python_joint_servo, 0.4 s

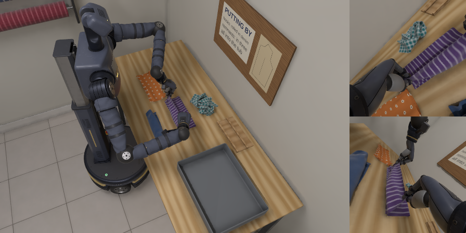R joints 15 44 -20 95 105 -66 -81, 478 -190 73, 18 42 -89, 5 90 44, 0, tips 9 48 122, 21 46 124, 1 52 127, -13 47 122, -27 49 109. L joints 81 20 -108 117 49 -87 116, 416 21 74, -18 -4 -98, -96 -21 18, 0, tips 16 -46 123, 22 -53 126, 3 -46 123, -13 -47 122, -28 -49 109. Torso joints 700. Base. Camera 301 -1175 1414, 8 60 -79, 99 -12 1
right.servo_j([0.269, 0.769, -0.351, 1.658, 1.830, -1.156, -1.412])
right.gripper.move(0.000)
right.move_thumb(0.009, 0.048, 0.122)
right.move_index(0.021, 0.046, 0.124)
right.move_middle(0.001, 0.052, 0.127)
right.move_ring(-0.013, 0.047, 0.122)
right.move_little(-0.027, 0.049, 0.109)
left.servo_j([1.421, 0.345, -1.877, 2.040, 0.853, -1.518, 2.030])
left.gripper.move(0.000)
left.move_thumb(0.016, -0.046, 0.123)
left.move_index(0.022, -0.053, 0.126)
left.move_middle(0.003, -0.046, 0.123)
left.move_ring(-0.013, -0.047, 0.122)
left.move_little(-0.028, -0.049, 0.109)
torso.move(0.700)
base.move(0.000, 0.000, 0.000)

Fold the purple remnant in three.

right.servo_j([0.432, 0.684, -0.445, 1.461, 1.813, -1.284, -1.448])
right.move_thumb(0.020, 0.077, 0.105)
right.move_index(0.019, 0.029, 0.116)
right.move_middle(0.005, 0.039, 0.120)
left.servo_j([1.411, 0.384, -1.852, 1.891, 0.991, -1.390, 1.871])
left.move_thumb(0.020, -0.076, 0.106)
left.move_index(0.019, -0.028, 0.115)
left.move_middle(0.005, -0.040, 0.120)
